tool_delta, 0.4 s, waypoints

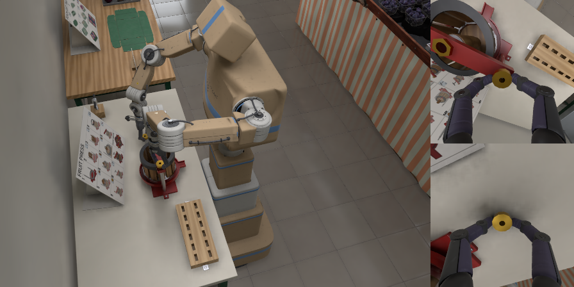R -361 1518 1306, 1 100 1, 24 -1 97, 29, tips 0 -23 146, 0 22 146. L -226 1307 968, 0 100 0, 73 0 -69, 29, tips 0 23 145, 0 -23 146. Base. Camera 1537, 1 77 64, 100 -1 0

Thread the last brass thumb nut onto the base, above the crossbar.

R498499463500500497485t500521492i500469486 L500500500500500500485t500480492i500530487 B500500500
